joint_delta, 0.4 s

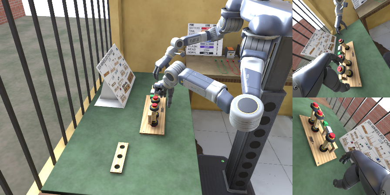R joints 83 61 -106 103 65 -46 -12, 442 -251 123, 0 0 -100, 82 58 0, 60, tips 15 9 124, 24 84 125, 6 84 126, -10 41 66, -21 39 59. L joints 69 66 -94 109 85 -61 -34, 410 153 202, 1 -1 -100, -36 93 -1, 70, tips 14 -4 125, 24 -89 126, 6 -90 125, -10 -40 65, -21 -39 59. Torso joints 680. Base. Camera 423 1048 776, 8 -84 -53, -99 -10 1

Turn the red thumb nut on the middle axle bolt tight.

R499500501499500500500501t500500500i500500500m500500500r500500500l500500499 L709497446643340526755499t500500500i500500500m500501500r500500500l500500500 B500500500
